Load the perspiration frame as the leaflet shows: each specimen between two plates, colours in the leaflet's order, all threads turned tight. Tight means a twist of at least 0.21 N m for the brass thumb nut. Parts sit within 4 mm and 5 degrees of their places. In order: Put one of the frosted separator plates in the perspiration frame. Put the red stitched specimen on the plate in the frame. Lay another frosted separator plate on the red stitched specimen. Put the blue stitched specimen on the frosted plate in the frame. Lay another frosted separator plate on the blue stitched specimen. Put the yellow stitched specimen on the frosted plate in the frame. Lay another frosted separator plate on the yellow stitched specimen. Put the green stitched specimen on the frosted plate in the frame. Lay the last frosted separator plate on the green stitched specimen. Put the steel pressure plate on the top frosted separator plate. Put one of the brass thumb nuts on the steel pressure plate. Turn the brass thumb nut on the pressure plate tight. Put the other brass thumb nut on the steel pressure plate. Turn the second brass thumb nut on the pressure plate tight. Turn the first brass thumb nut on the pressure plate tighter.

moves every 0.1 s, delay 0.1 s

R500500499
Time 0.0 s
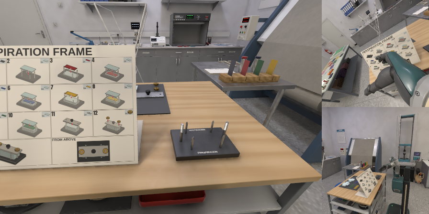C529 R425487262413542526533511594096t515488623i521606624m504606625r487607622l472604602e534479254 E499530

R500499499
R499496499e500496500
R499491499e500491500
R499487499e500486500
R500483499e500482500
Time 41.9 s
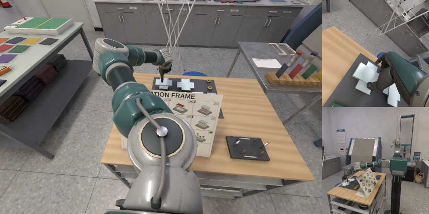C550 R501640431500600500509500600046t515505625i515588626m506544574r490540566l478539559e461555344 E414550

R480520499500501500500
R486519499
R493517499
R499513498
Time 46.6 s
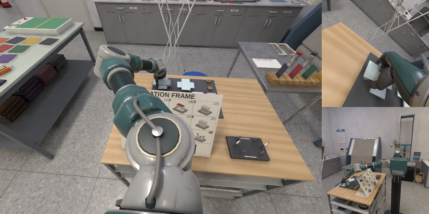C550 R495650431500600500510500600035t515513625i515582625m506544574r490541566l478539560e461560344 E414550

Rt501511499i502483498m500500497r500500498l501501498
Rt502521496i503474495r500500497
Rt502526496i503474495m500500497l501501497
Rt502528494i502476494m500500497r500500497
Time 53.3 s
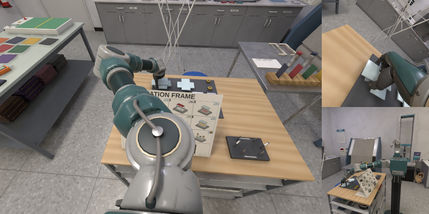C550 R493650430500600501501499600041t514509625i515585626m506544574r490540565l479540559e461560344 E414550

Rt501502500i501497500
Rt501510499i501490499m500500498r500501498l500500499
Rt502520497i502481497m500500497r500500497l501500497
Rt501524496i502477496m500500497
Rm500500497r500500497l501501497
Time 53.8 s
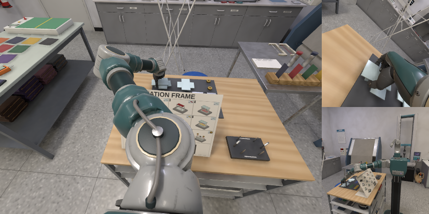C550 R493650430500600501501499600034t515513624i515580626m506544572r490540564l479539557e461560344 E414550

Rt501525495i502474494m500500497r500500497
Rm500500497l500500498
Ri503474495m500500497r500500497l500500498
hold
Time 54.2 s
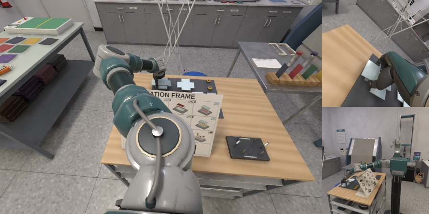C550 R493650430500600501501499600034t515513624i514579625m506544569r490540561l479540555e461560344 E414550

R501495498t501526495m500500497r500501497l500501498
R501488498
R502478497m500500497r500501498l500501498
R505468495502500499500
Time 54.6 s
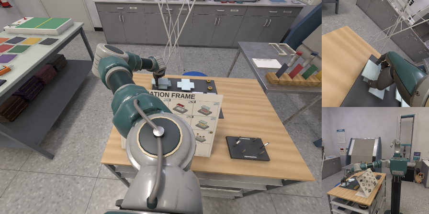C550 R493645430500600501501499600034t514513624i516580625m506544565r490541558l478541552e459557343 E414550

R513463490504500498500e487490493
R524462483507501498500t503526495m500501499r500501499l500501499
R532463478509501497500
R536465475510501496500
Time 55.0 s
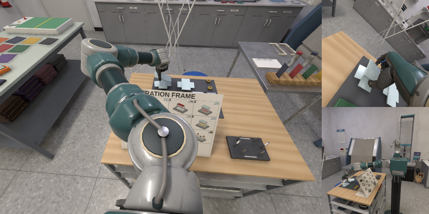C550 R500631426503600508502492600034t514513624i516580625m506544563r490541557l478541551e454553340 E414550

R538468474510501496500m500501499r499502499
R539470474509501497500
R539471473508501497500
R540473472507500496500e506507504
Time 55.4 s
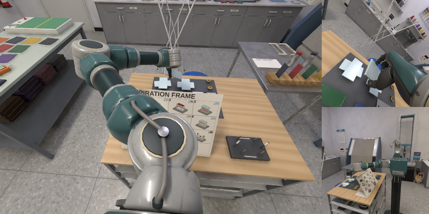C550 R518617415509597523503476597035t515513624i516580625m506545562r490543556l478542551e450552338 E414550

R540474471507500496500e510506507
R541477470505501497500e515504510
R541479469504501497500e519504512
R541481468502500497500e523503514
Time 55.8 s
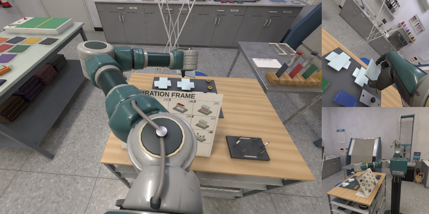C550 R535607403515594531502468595035t515513624i516580625m506545562r490543556l478542551e455555341 E414550

R541484467501500497500e526503515
R541486466
R541489465499501498500
R540492463498500498500
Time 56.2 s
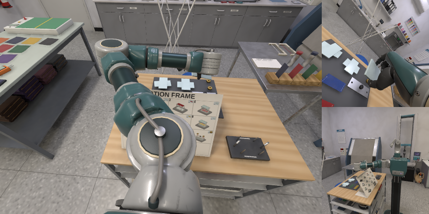C550 R552601389518593532501468595035t515513624i516580625m506545562r490543556l478542551e466555347 E414550

R539496461497500499500
R538499460496501500500
R537502459495501500500
R535505458495500501500
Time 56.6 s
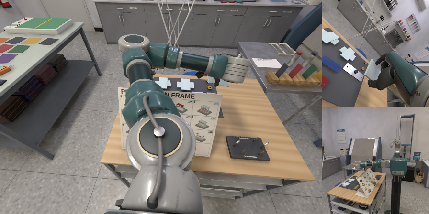C550 R567601373519594527501473596035t515513624i516580625m506545562r490543556l478542551e484554353 E414550

R532508457495500502500
R530511457494501503500
R528514457494501503500
R526517456494501503500
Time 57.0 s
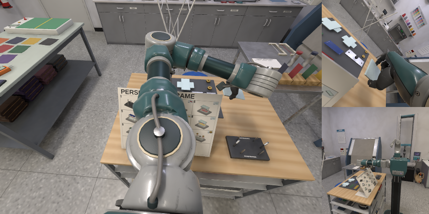C550 R580606355516597519503480598035t515513624i516580625m506545562r490543556l478542551e504553355 E414550

R524519455494501504500
R522521455494501505500
R520523456494501505500
R518525456494502505500e543500488
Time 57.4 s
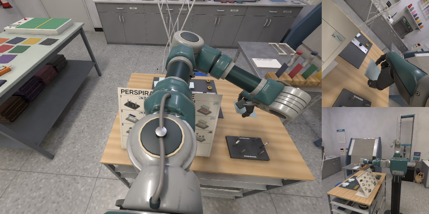C550 R589615337509599511505488599035t515513624i516580625m506545562r490543556l478542551e524553351 E414550

R517526457494502505500e542500485
R516527459494501505500
R512526465495501505500
R508522475496501503500
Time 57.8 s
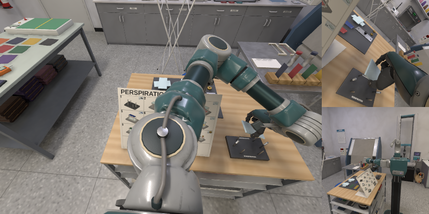C550 R595625322503600504507496600035t515513624i516580625m506545562r490543556l478542551e537554346 E414550

R504515485497501502500
R501509493
R499504497
hold
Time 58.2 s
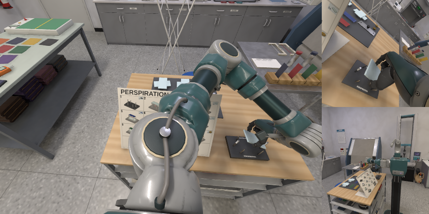C550 R597632316500600501508500600035t515513624i516580625m506545562r490543556l478542551e544556342 E414550

hold
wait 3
R498499500
hold
hold
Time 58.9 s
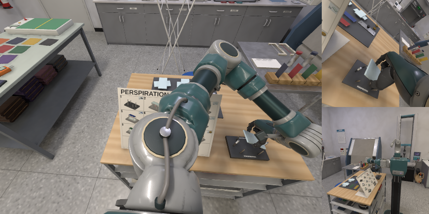C550 R596631316500600500508500600035t515513624i516580625m506545562r490543556l478542551e544556342 E414550

hold
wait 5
R499501498501500497500
R498503498502500494500
R498507498
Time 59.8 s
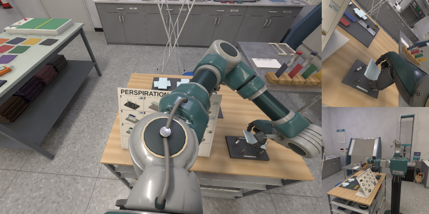C550 R596632316504600502508498600035t515513624i516580625m506545562r490543556l478542551e544556343 E414550

R498511499501500498500
R499513499
R499513499
R499513499
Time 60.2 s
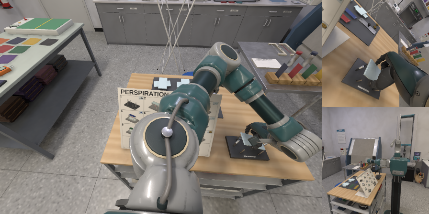C550 R596637316505600503508497600035t515513624i516580625m506545562r490543556l478542551e545558342 E414550

R499513499
R500511499
R501508499
R500509499
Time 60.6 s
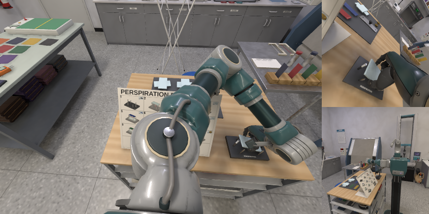C550 R597642316505600503508497600035t515513624i516580625m506545562r490543556l478542551e546560341 E414550

R499511499
R499512499
R499512499
R499512499
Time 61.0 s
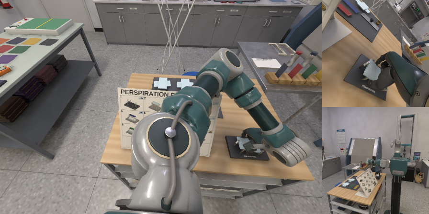C550 R597647316505600502508497600035t515513624i516580625m506545562r490543556l478542551e547561340 E414550

R499511499t502520497i501481497
R499507499t500507500i500493500
Rt500499500i500501500
Ri500501500
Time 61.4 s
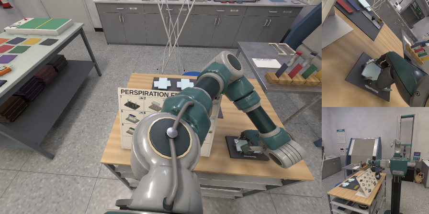C550 R597650316506600502508497600037t516512624i515582626m506545562r490543556l478542551e548563339 E414550

Rt500498500i501501500
Rt499497500i500502500
Rt499494500i500505500m500499502r500499501l500499501
Rt499494500m500498506r500499502
Rt499494500i499502500m500498507r500498506l501498505
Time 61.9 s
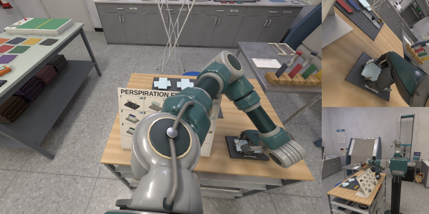C550 R597650316505600502508497600041t515509624i516585626m506545563r490543556l478541551e548563339 E414550

Rm500499507r500499504l501499503
R499498499m500500506r500499507l501499506
R499489499r500499505
R501477499t500501500l501499504
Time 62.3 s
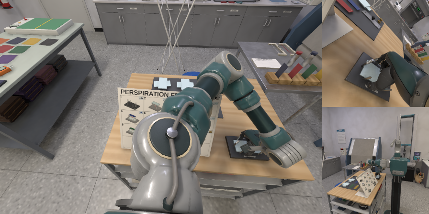C550 R597650316505600502508497600045t515505624i515586626m506543571r490541561l478540555e548563339 E414550

R508468499500500502500t500502500m500500501l500500502
R514466499499500503500m500500501r500500501l500500501
R516470498499500504500t500502500
R514477498499500503500
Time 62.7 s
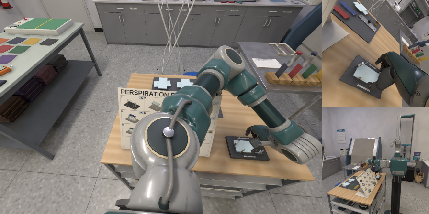C550 R600639316503600502508498600044t515506624i515586626m506543574r490540565l478539559e548559340 E414550

R508487498
R502495499
R499499500500500500500
hold
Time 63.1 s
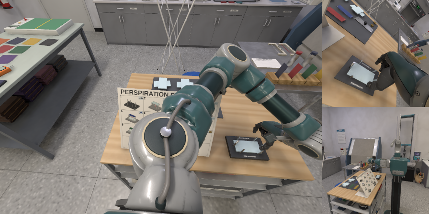C550 R604633315500600501509499600043t515507624i515586626m506543574r490540566l478539559e549557339 E414550

R499499499500499500500t500502500i500498500
R499496500501496499500t500504500i500496500
R499494502501492497500
R499494505502488496500t500504500i500496500
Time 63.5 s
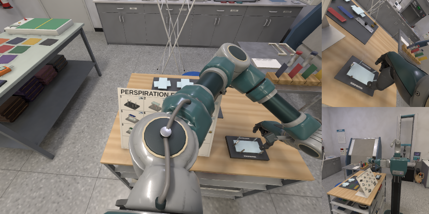C550 R604633316501600501506499600040t515509624i515585626m506543574r490540566l478539559e549557339 E414550

R499496506502485495500t500503500i500497500
R500497506501483494500t501514499i501486499m500500498r500500498l501500498
R500498507501483494500t500499500i500499500m500501500r501500500l501500500
R499499509501482494500t500499500m500500501r500500501
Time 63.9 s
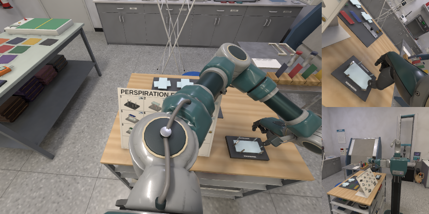C550 R605631319508600504482497598026t515518624i515575625m506543573r490540565l479539558e549557339 E414550

R498500508501482494500m500500501r500500501l500500501
R498500508501483494500
R499500508500483494500
R499500509500482493500
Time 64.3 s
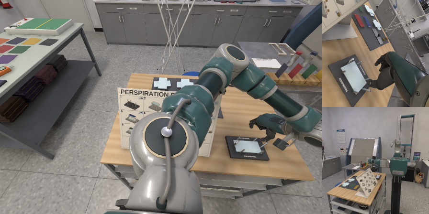C550 R605631323515598509458499591033t515514624i515580626m506544574r490540566l479539559e548557339 E414550

R499500510500482493500
R498501510499483493500
R498501510499483493500
R497501511499483493500
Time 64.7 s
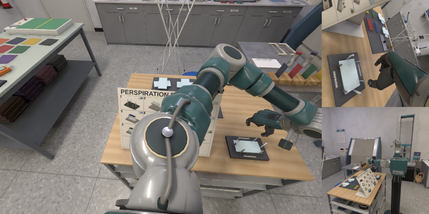C550 R605631327523597513437505577033t515514624i515580626m506544574r490540566l479539559e546558341 E414550

R497501511498483493500
R497501512498483493500
R497501512498483493500
R496501513498483493500
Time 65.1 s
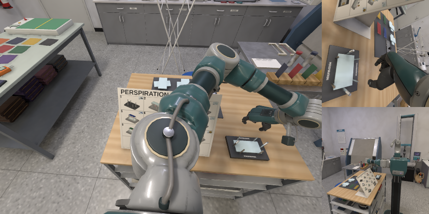C550 R604632333528594517420514559033t515514624i515580626m506544574r490540566l479539559e542558343 E414550

R496502515498483493500
R495502516497483494500
R494502517497483494500
R493502518497483493500
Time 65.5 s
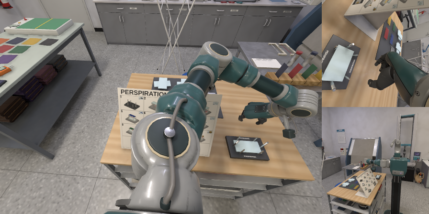C550 R603633339532592521410523537033t515514624i515580626m506544574r490540566l479539559e537558346 E414550

R492503520497483494500
R490503522497482494500
R489503524497482495500
R486503526497483495500
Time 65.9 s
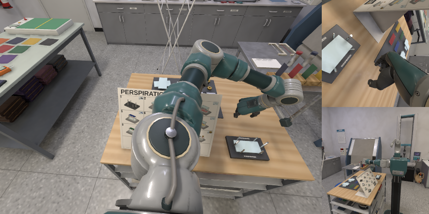C550 R600634349534590526406532512033t515514624i515580626m506544574r490540566l479539559e531557349 E414550

R485503527496483496500
R481504528496482497500
R479504528496482498500
R476504528496482498500
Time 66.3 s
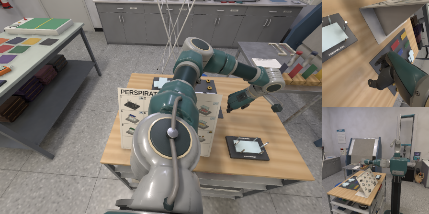C550 R595636359532590529408537489033t515514624i515580626m506544574r490540566l479539559e525557351 E414550

R474503527495482499500
R471503525494482500500
R469503522494483500500
R467502518493483500500
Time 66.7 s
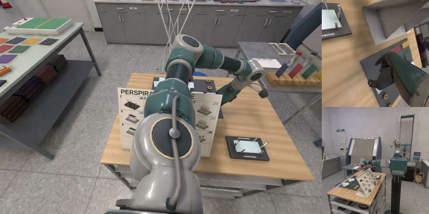C550 R583638372525592531416536460033t515514624i515580626m506544574r490540566l479539559e516555353 E414550

R467502515493483501500
R468501511492483501500
R468501508492483501500
R467501505492484500500
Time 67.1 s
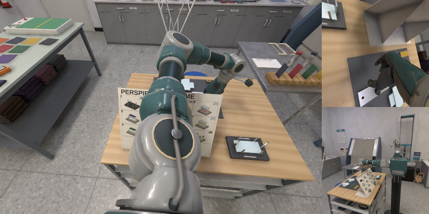C550 R569639378517595526429530436033t515514624i515580626m506544574r490540566l479539559e508553354 E414550

R467501503492484500500
R467500500492483501500
R467500499492483501500
R468500498492484501500
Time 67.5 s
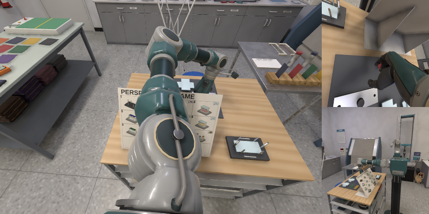C550 R557639379511597519444522420033t515514624i515580626m506544574r490540566l479539559e501551354 E414550

R468500497492484502500
R469499495492483502500
R469499494492483502500
R469499494492484502500e482499498
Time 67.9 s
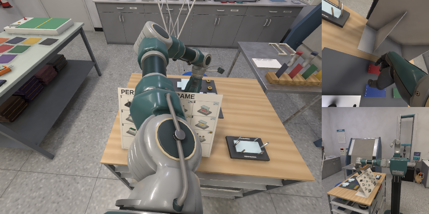C550 R542639378505599509468510406033t515514624i515580626m506544574r490540566l479539559e490547354 E414550

R471500494493485502500e485498498
R477500494494488502500e488500498
R483500495496491502500e492499498
R491499496497494501500
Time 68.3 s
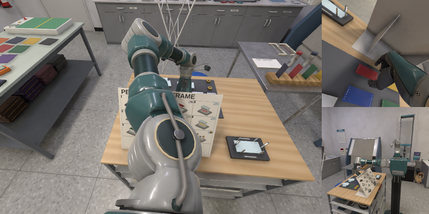C550 R532639375501600501487501401033t515514624i515580626m506544574r490540566l479539559e483545352 E414550

R495499497
hold
hold
hold
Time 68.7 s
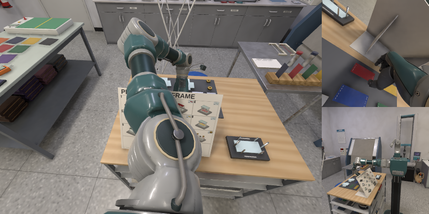C550 R529639375500600499491499400033t515514624i515580626m506544574r490540566l479539559e483545352 E414550

hold
hold
R501499498
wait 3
R505511498
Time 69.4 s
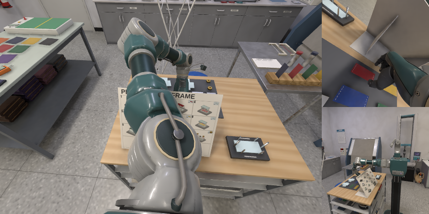C550 R530639375500600499491499400033t515514624i515580626m506544574r490540566l479539559e483545352 E414550

R509523498
R510528498
R507525498
R503519498
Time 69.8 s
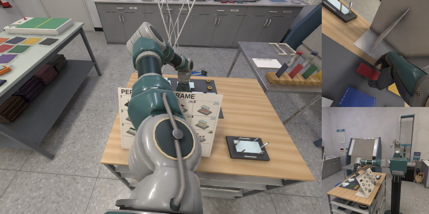C550 R533648374500600498491498400033t515514624i515580626m506544574r490540566l479539559e489548353 E414550

R500512499
R499506499
hold
Rt500499500
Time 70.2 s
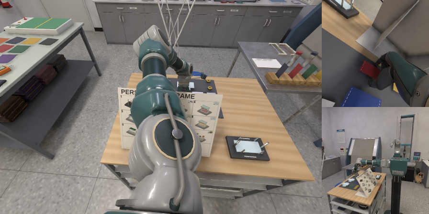C550 R533653375500600499491499400033t515514624i515580626m506544574r490540566l479539559e494550354 E414550

Rt500504500i500497500
Rt500506500i500491500
Ri500489500
Rt500505500i500494500
Rt500505500i500493500
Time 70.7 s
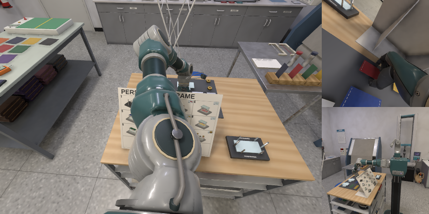C550 R533653375500600499491499400028t515517625i514576626m506543574r490540566l479539559e494550354 E414550

hold
Rt500505500i501494499
Rt500505500
Rt501505500
Rt500501500
R500501497t501506499i501494499m500500499r500500499l500500499
